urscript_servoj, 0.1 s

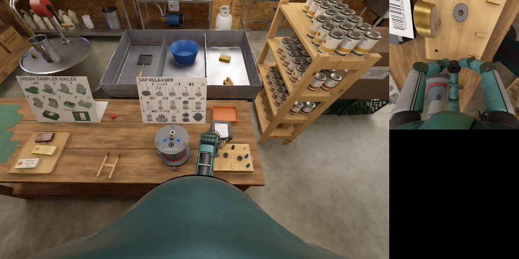R joints 8 5 97 -8 -63 -167, 472 -71 106, 0 0 -100, -94 33 0, 23, tips 0 -18 152, 17 10 152, -18 10 152. Torso joints 819. Base. Head 1 57. Camera 99 2 900, 54 1 -84, 3 -100 0
servoj([0.1406, 0.0885, 1.6932, -0.1477, -1.0944, -2.9214])
rq_move(216)
set_thumb([0.000, -0.018, 0.152])
set_index([0.017, 0.010, 0.152])
set_middle([-0.018, 0.010, 0.152])
set_torso([0.819])
set_base([0.000, 0.000, 0.0000])
set_head([0.0255, 1.0008])

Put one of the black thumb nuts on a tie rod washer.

servoj([0.1187, 0.1286, 1.7815, -0.1432, -1.2308, -2.9388])
rq_move(242)
set_thumb([0.000, -0.005, 0.146])
set_index([0.002, 0.001, 0.144])
set_middle([-0.001, 0.000, 0.143])
